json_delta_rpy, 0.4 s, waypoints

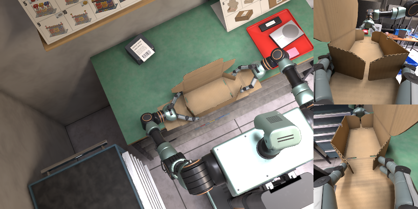R 452 -173 859, 6 85 -53, 100 -7 0, 77, tips 0 -54 147, 12 37 151, -12 41 147. L 453 101 855, 1 -98 -19, -100 -1 4, 126, tips 0 85 139, 12 -78 143, -12 -79 143. Base. Camera -18 260 2571, 30 0 -95, -41 -90 -13

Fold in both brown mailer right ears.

{"right": {"position": {"x": -0.8, "y": 11.7, "z": 0.0}, "grip": 0.59, "thumb": {"thumb_x": 0.0, "thumb_y": 0.2, "thumb_z": 0.0}, "index": {"index_x": 0.0, "index_y": -2.8, "index_z": -0.2}, "middle": {"middle_x": 0.0, "middle_y": 0.2, "middle_z": -0.1}}, "left": {"position": {"x": -0.1, "y": -0.1, "z": -1.4}, "rotation": {"roll": 0.0, "pitch": 0.3, "yaw": 0.2}, "thumb": {"thumb_x": 0.0, "thumb_y": 1.2, "thumb_z": -1.1}, "index": {"index_x": 0.0, "index_y": -1.1, "index_z": -0.1}, "middle": {"middle_x": 0.0, "middle_y": -1.1, "middle_z": -1.0}}, "base": {"forward": 0.1, "left": 0.1, "turn_left": 0.0}}
